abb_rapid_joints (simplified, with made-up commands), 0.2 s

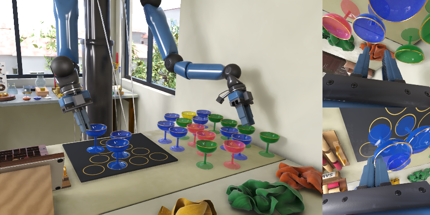R joints 18 -6 111 18 -88 -19, 460 -269 782, 37 21 -91, -8 98 19, 6. L joints 13 24 70 17 -62 -11, 696 297 791, 58 -13 -80, -4 98 -19, 28. Torso joints 638. Base. Camera 1281 -541 1070, -79 56 -24, 57 82 4
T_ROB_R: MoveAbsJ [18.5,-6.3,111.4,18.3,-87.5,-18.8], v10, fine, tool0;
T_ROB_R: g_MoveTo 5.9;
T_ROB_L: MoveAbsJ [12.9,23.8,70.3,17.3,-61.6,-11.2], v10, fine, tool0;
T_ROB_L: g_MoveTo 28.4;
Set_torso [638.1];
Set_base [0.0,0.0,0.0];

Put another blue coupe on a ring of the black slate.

T_ROB_R: MoveAbsJ [17.7,-6.2,110.0,18.2,-86.1,-18.5], v50, fine, tool0;
T_ROB_R: g_MoveTo 0.0;
T_ROB_L: MoveAbsJ [12.9,24.4,67.4,17.6,-59.4,-12.0], v60, fine, tool0;
Set_base [-0.1,-0.1,0.0];
